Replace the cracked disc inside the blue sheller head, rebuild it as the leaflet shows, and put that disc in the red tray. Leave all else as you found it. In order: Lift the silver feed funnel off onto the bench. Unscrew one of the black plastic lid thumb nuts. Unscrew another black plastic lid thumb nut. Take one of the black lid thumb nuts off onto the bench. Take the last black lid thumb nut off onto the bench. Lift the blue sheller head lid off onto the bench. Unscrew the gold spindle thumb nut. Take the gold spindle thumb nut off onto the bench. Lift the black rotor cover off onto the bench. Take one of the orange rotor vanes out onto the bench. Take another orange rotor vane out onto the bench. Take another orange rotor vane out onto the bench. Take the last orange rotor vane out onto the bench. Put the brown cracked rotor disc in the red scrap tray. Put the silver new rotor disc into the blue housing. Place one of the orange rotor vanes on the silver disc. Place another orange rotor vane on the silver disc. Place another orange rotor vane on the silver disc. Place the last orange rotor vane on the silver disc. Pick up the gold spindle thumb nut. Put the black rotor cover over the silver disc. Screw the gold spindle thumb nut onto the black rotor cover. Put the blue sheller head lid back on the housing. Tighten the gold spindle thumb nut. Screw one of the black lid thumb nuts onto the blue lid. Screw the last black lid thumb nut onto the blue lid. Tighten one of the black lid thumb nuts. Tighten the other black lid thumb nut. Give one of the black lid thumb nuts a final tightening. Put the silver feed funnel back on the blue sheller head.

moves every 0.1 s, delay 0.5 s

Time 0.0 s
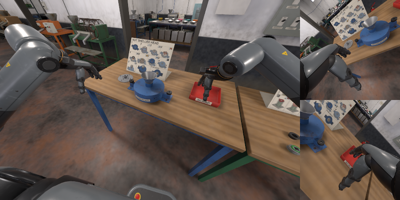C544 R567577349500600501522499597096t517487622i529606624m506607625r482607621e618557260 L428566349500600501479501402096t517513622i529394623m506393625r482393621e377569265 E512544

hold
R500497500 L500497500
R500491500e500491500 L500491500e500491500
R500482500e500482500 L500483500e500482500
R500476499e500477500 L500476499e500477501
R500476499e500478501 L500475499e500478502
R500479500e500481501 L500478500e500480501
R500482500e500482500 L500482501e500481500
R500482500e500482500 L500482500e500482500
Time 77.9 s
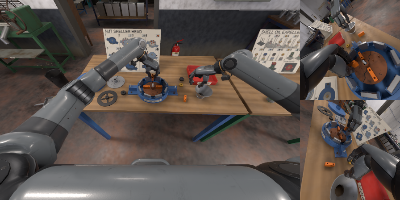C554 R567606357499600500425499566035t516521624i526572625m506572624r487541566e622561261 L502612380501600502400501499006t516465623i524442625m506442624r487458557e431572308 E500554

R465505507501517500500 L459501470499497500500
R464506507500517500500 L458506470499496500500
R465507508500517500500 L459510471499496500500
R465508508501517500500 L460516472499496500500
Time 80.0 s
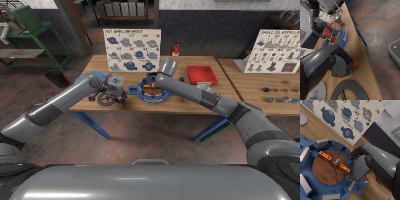C554 R515616370500600501503499600049t516515624i527580625m506580624r487541566e588585292 L450633343501600502402501480006t516465623i524443625m506443624r486458556e383582263 E500554

Rt500509500i499489500m500488500 L500483500500499500500t500501500i500498500m500498500
Rt501506498i500496499m500497499 L499471502500496500500t500505500i501493500m500494500r500501502
Rt500500499i500498500m500499500 L496461504500492500500t500508500i501492500m500492500r500501505
Rt501506498i500496499m500497499 L490458511500488500500t500505500r500501505
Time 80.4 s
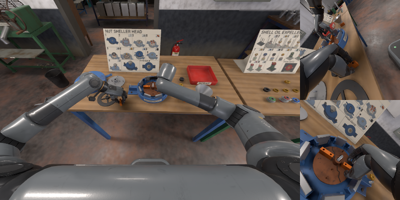C554 R515624370500600500502500600029t516525624i526570625m506571624r487541566e588587290 L450632343501600502402501480009t516467624i525442625m506442625r486458556e383582263 E500554

R501499500t502517495i499490497m500491497r500500498 L485462518500486500500m500497500r500501506
R500495500t503527490i499486495m500487495r500500497 L480470525499485500500r500501505
R500489500t503527488i499485494m500487494 L476479529499486500500r500501504
R500481500t503526489r500500497 L479488525500489500500
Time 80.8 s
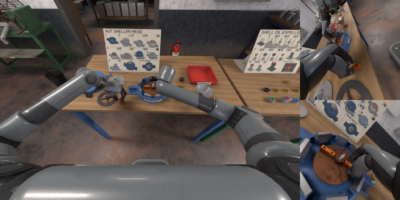C554 R515626370500600501502499600010t517534623i525560625m506561624r487541566e587588290 L450623344501600502403501475017t516470624i525437625m506437625r487458558e382579263 E500554

R500476500t504525489r500500497e502489507 L486495518501493500500r500500501
R500477500t504524490i499486495m500488494 L493498509501496500500r500500501
R500483500t503523491i499487495r500500497
R500491500t503521491m500489495 L500500500500500500500i500500499
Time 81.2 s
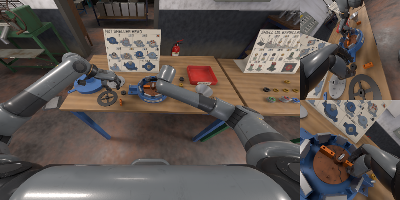C554 R515624370500600501502499600006t517536623i525559625m506559624r487541564e588588290 L442608352500600501410501456025t516474624i525432625m506433625r487460565e380573265 E500554

Rt503520492i499488495m500490495r500501497
Rt503519493i499488496
Ri499489496m500491496r500501498
R501500501t503523491i499487495m500489495r500501499 L502499499500499500500t500503500i500497500m500497500
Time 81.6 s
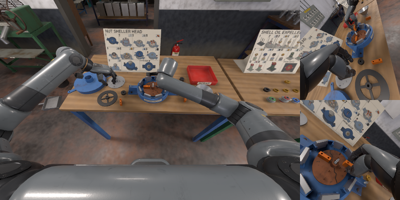C554 R515615370500600501502499600006t516536623i525559625m506559624r487541561e588584292 L437606359501600502415502447025t516474624i525432625m506433625r487460566e380572267 E500554

R508498507t503525489i499486494m500488494r500501499 L510497501500495500500t500508500i501492500m500491500
R516495516t504526489i499485494 L520496504500490500500t500511500i501489500m500488500
R526494527 L530495506500485500500
R533495534 L534497507500483500500
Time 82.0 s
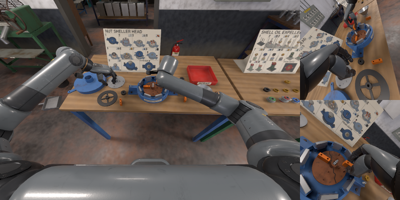C554 R515613370500600501502499600006t517536623i525559625m506559624r487542558e588584292 L437606359501600502415501447025t516474624i525432624m506433625r487460567e380572267 E500554

R536496537 L536499507500482500500
R537499538501501500500 L536501507500482500500
R537502538 L536503507500482500500
R537504537 L536505507501481499500
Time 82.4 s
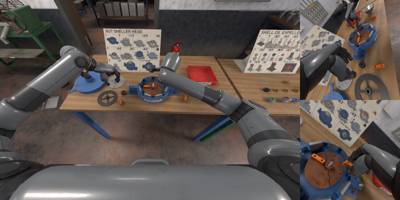C554 R520612375500600501502499600006t516536623i525559625m506559624r486543557e589582293 L443605360501600501421501439043t516482624i526423624m506423625r487460567e381572269 E500554

R536507537e495489509 L536507507501481499500
R536511537 L536509507500482500500
R534518535 L534511507500482500500
R530525531 L534512506500482500500
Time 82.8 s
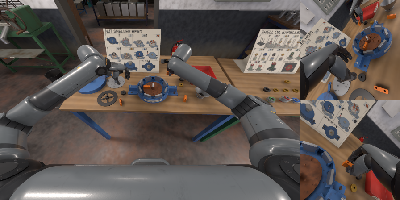C554 R536611391500600500503500600006t516536623i525559625m506559624r486543557e591578294 L459604363500600501441501420048t516485624i527421624m506420625r487460567e387576276 E500554

R521532522501501499500 L533514506500482500500
R512536512 L532516506501482500500
R504531505 L526515505501485500500
R500520501 L520512503500489500500
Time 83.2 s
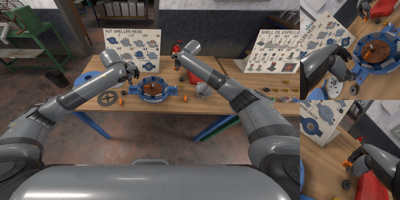C554 R552615407499600500503500600006t516536623i525559625m506559624r486543557e588574298 L474608367501600501465501406049t516485624i527421624m506420625r487460567e398583285 E500554

R499510499 L511507501500494500500
L503502500501498500500
hold
hold
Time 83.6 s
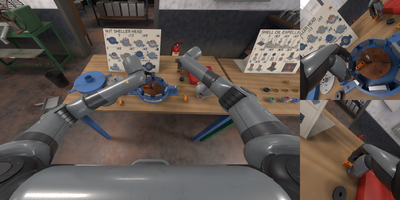C554 R560629415500600501503499600006t516536623i525559624m506559624r486543557e579574302 L489614369501600501492501400049t516485624i527421624m506420625r487460567e413588292 E500554

hold
R500502499t503520492i499489496m500491496 L499510501500499501500t501496500i500503500m500503500
Rt501507498i500496499m500497499 L498520501t501490500i499508500m500509500
Rt500499500i500501500m500501500 L499523500t500487500i499512500m500512500
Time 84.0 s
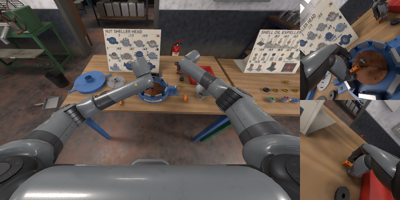C554 R560632416500600502503498600006t516536623i525558624m506559624r486543557e577576303 L493617370500600502500502400049t516485624i527421624m506420625r487460567e419590294 E500554

R500500499t500499500i500501500 L500520500t500489500i499511500m500513500
R500494499t500499500i500502500m500502500 L500513500t500490500i499511500m500513500
R500485499t500498500i500502500m500502500 Lt500490500i499511500m500511499
R500471498t500494500i501506500m500506500r500499502 Lt500495498i500503499m500503498r500500499
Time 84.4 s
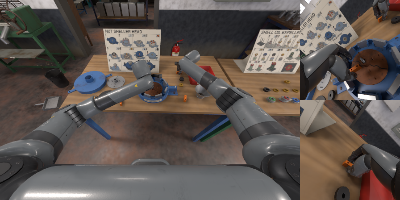C554 R560631416500600502503498600006t516536623i525559625m506559624r486543557e577576303 L492620370499600502501502400045t517483624i526422624m506422625r487460567e419590294 E500554

R501462493t500493500i501506500m500507500r500499505 Lt502485495i499507498m500508497r500500497
R505461482m500504500r500498506e530490489 Lt503476490i499511496m500512495
R508467471m500502500r500498506 Lt503475490i499512496m500513494r500500497
R511474462r500499505 L500494500500500501500r500500497
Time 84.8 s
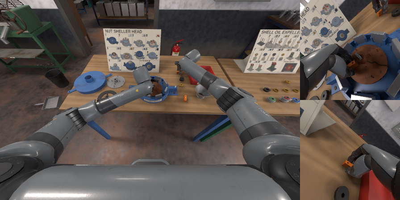C554 R560630415500600501504499600011t516533623i525561625m506561624r486543557e578576302 L492627370499600502501502400016t517470624i525436625m506438625r487460567e419593291 E500554

R512481457 L500488500i499511496m500513494r500500497
R512487455r500500502 L500480500m500512494r500500497e498492507
R512491454 L500475500r500500497e498490508
R512495455 L499478500
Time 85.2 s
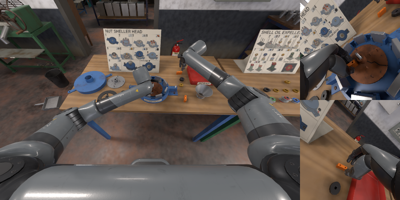C554 R561615410501600502504498600024t516527623i525567625m506567624r487541562e587573300 L492627370500600502501502400007t517465622i525441624m506442624r487460564e420593291 E500554

R512497457e527491466 L500484499i499512495r500499498
R509500466e521490473 L500492500
R506500477e513493482
R503501489 L500500500r500499499
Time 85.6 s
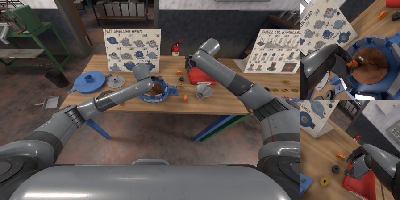C554 R566607392501600502504498600025t516526623i525567625m506568624r487540566e603572287 L492620370499600502501502400006t517464622i525441624m506442624r487460560e419591293 E500554

R501501497
hold
hold
R489500499499496500500t501497500i500503500m500503500 L490498497
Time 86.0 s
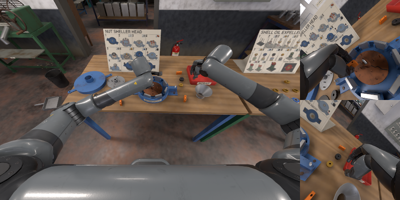C554 R570606376501600502504498600025t516526623i525567625m506568624r487540566e615569273 L492615370499600502501502400006t517464622i525441624m506442624r487459558e419589295 E500554

R476500498500492500500t501491500i501509500m500508500 L478497494
R463500497500488500500t500486500i501514500m500513500 L464496490
R453501497500484500500t500483500i502516500m500516500 L454495486
R448501497500482500500t500483500i502516500m500516500 L450496485499501500500
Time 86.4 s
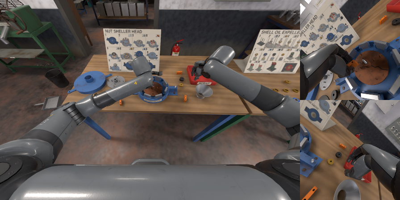C554 R571606374500600501504499600025t516526623i525567625m506568624r487540566e616569270 L492615370499600502501502400006t517464622i525441624m506442624r487458557e419589295 E500554

R448503496500482500500m500511500 L450497485e461493470
R448504496500482500500 L450498485e461490467
R449505497500482501500 L451499486
R448505497500482501500 L450501485
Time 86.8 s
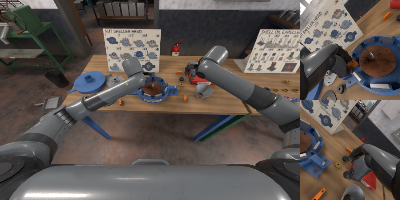C554 R559606373500600501489499599045t517516623i526578625m506578624r487540566e614570273 L480613367499600502501502400006t517464622i525441624m506442624r487458557e412589291 E500554

R449505497500482500500 L450501485500501500500
R450507496500482500500 L450502485
R453507497500484501500 L451504486
R463506498500487501500 L451505486
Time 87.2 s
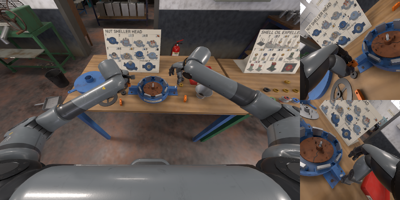C554 R536608372501600501463499593073t517502623i528591625m506591624r487540566e607574281 L458612360499600502500502400006t517464622i525441624m506442624r487458557e395587278 E500554

R474504498501491500500 L450506485499500500500
R487502498501495500500 L451509485
L452511486500500500500
L453516487500501500500
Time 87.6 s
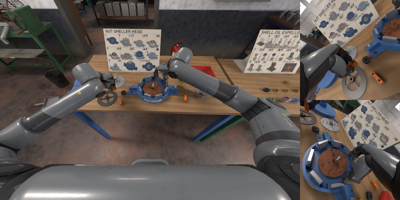C554 R514610370501600500439500579073t517502623i528591625m506591624r487540566e597577290 L437613354499600502499502400006t517464622i525441624m506442624r487458557e382581260 E500554

L457522487e497490473
Re502497501 L469529491e500499482
L482532495
L492527498
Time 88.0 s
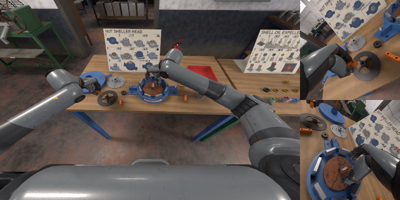C554 R504612370501600501430500571073t517502623i528591625m506591624r487540566e590578295 L415616347499600501498501400006t517464622i525441624m506442624r487458557e374573243 E500554

L499518499t502477491i499513495r500499499
L501508500
hold
hold
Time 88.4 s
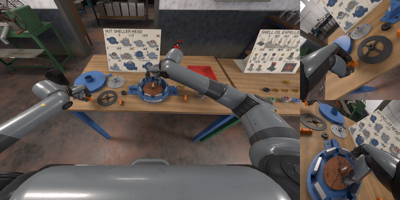C554 R505612370500600501430499572073t517502623i528591625m506591624r487540566e591577295 L399626343499600501497501400006t517464622i525441624m506442624r487458557e373569232 E500554

hold
R500506501t500507500i500495500m500494500 L500501499500500500500t501488496i500506497m500506497
R500514500t500512500i499490500m500489500 L500500499t500499500i500499500m500501500
R499522499t500513500i499489500m500488500 Lt500501500m500499500
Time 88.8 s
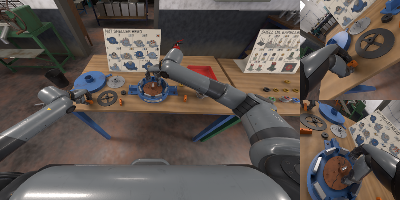C554 R505612370500600501430499572073t517502623i528591625m506591624r487540566e591577295 L398633342499600501497501400006t517464623i525442624m506442624r486457556e374573231 E500554

R500526500500500501500t500512500i499489500m500488500 L500499500t500502500i500499500m500499500
R500523500t500510500i499488500m500488500 L500492500t500502500i500498500m500498500
R500517499t500509500i499488500m500488500 L501483501500501500500t500502500i500497500m500497500
R500508500t500509500i499487500m500488500 L504476505500505500500t500509500i501491501m500491500r500501504
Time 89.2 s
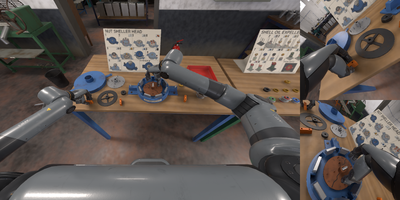C554 R505613370500600501430499572067t517505623i527589625m506588625r487540566e590577295 L398633342499600502497502400007t517465623i525441624m506441624r486457556e374573231 E500554

R500502500t500509500i499487500m500488500 L508473511500509500500t500514500i501486501m500486500r500501505
Rt500510500i499493500m500495500 L515478520500513500500t500518500i502482500m500483500r500501505
Rt500510500i500499499m500500499 L520486528500516500500t500518500i502482500m500482500r500501505
Rt501504498i500494498m500496498 L523492533500517500500i501489500r500501505
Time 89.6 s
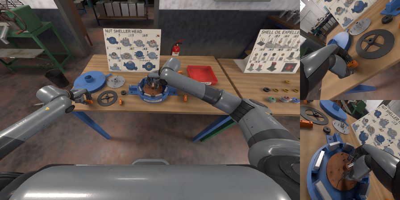C554 R504623370499600501430499571037t517519624i526574625m506573625r487540566e590581293 L398630342499600502497502400012t516467623i525439624m506439624r486457556e374572231 E500554

Rt502514495i499488496m500490496r500501498 L524496533500517500500r500501504
Rt503523491i499482495m500485494r500500497 L524499534500518500500
R501499500t503526490i499483494m500486494 L524500533500518500500i500499500r500500501
R501492500t502520494i499488496m500490496r500500497 L525500533501518500500r500500501
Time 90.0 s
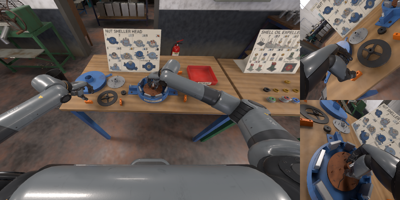C554 R504625370499600501430499572020t517527624i525564626m506563625r487540566e589582293 L403621349499600502481501402044t516483623i526422625m506423624r487458561e372566237 E500554

R501484500t502519494r500500497 L525500533501517501500
R500469501t502522492i499486495m500489495 L525501533501517501500
R500458500t502525491i499485494m500488494r500500497 L525501532501518500500
R501458500500500500500t502526490i499484494m500487494 L524502531501518500500
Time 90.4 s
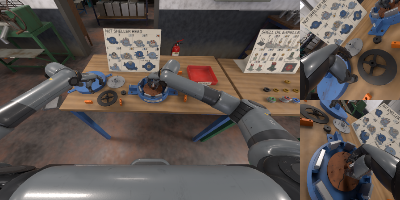C554 R504625370499600501430499572017t517528623i525562625m506561624r487540564e590582293 L413619363499600501456500410062t516492623i527414625m506414624r487460566e375569254 E500554

R500469500r500501497 L523503531501517500500
R499483499 L519503526500513501500
L514502519500510501500
R500497499r500501499 L507500509501505500500
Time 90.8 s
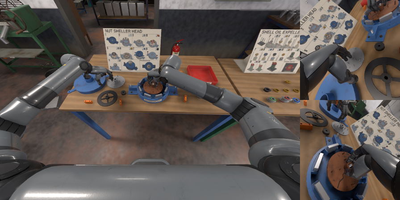C554 R504617370499600501430499572017t517528623i525562625m506562625r487540561e590580293 L424620378499600501434500425063t516493623i527414625m506414624r487460567e384574272 E500554

R500497499
L499499499501500500500
hold
hold
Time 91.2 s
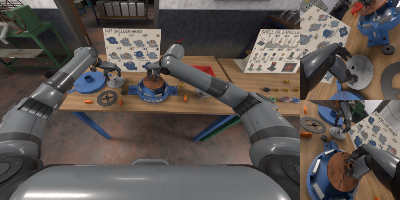C554 R504607369499600500430499572017t516528623i525562625m506561625r487541558e590575295 L433622390499600500419499442063t516493623i527414625m506414624r487460567e398575289 E500554

L501499499
hold
hold
hold
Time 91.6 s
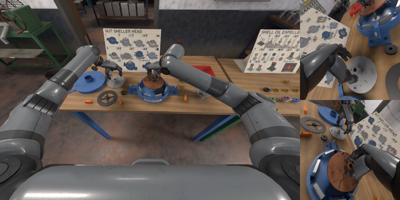C554 R504607370499600501430499572017t516528623i525562625m506561625r487542557e591575296 L434622392499600501417500445063t516493623i527414625m506414624r487460567e401574293 E500554

hold
hold
R500496499
L500499498
hold
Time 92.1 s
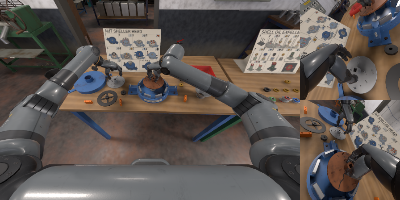C554 R504607370499600501430499572017t516528623i525562625m506561625r487542557e591575296 L434622392499600502417500445063t516493623i527414625m506414624r487460567e401574292 E500554

hold
hold
R510496503500501500500 L497505498500493500500t500493500i499506500m500505500
R522494507500503500500 L494512497500487499500t500487500i499511500m500511500
R536492513500505500500 L495519497500489500500t500487500i499512500m500512500
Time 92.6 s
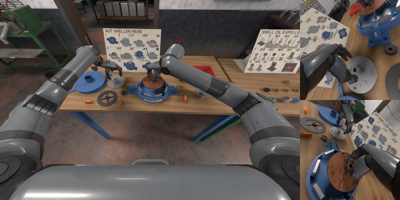C554 R504607370499600501430499572017t516528623i525562625m506561625r487542557e590575296 L434622392499600501417500445063t516493623i527414625m506414624r487460567e401574292 E500554

R545492516500505500500 L499519498500495500500t500489500i499512500m500512500
R550494519500505500500e519489489 L501512499t500491500i499512500m500512500
R551496519500506500500e517489490 L501504500t500492500i499512500m500512500
R551496519501506500500e515491490 Lt500492500i499512500m500512500
R549498517500506499500e512493492 Lt500500501i499506500m500505500
